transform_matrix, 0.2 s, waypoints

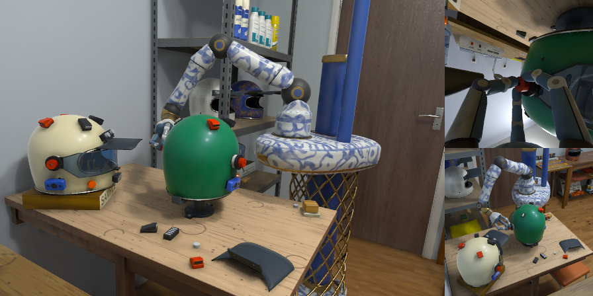R 557 -94 196, 41 81 -42, -79 55 27, 17, tips 0 -10 142, 19 5 145, -19 6 146. Base. Camera 908 915 429, -49 -84 -21, -87 49 5
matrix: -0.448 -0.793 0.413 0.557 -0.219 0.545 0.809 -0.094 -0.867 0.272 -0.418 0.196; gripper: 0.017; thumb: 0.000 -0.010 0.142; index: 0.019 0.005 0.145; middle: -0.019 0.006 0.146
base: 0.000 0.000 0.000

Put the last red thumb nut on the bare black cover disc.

matrix: -0.448 -0.793 0.413 0.556 -0.219 0.545 0.809 -0.093 -0.867 0.272 -0.418 0.196; gripper: 0.002; index: 0.005 0.003 0.140; middle: -0.005 0.004 0.140
